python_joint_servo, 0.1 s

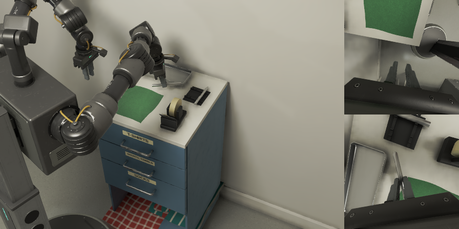R joints 98 -15 -119 41 -76 17 8, 655 -21 57, 16 -13 -98, -65 -76 -1, 11. L joints 124 25 -116 131 -62 16 119, 404 176 140, 0 0 -100, -96 -28 0, 22. Torso joints 727. Base. Camera -454 -1250 1441, 50 53 -69, 71 -70 -2
right.servo_j([1.715, -0.269, -2.079, 0.720, -1.327, 0.295, 0.144])
right.gripper.move(0.011)
left.servo_j([2.162, 0.435, -2.028, 2.294, -1.083, 0.280, 2.082])
left.gripper.move(0.022)
torso.move(0.727)
base.move(0.000, 0.000, 0.000)

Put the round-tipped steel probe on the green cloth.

right.servo_j([1.764, -0.268, -2.042, 0.940, -1.363, 0.292, 0.591])
right.gripper.move(0.000)
left.servo_j([2.162, 0.434, -2.028, 2.295, -1.083, 0.279, 2.085])
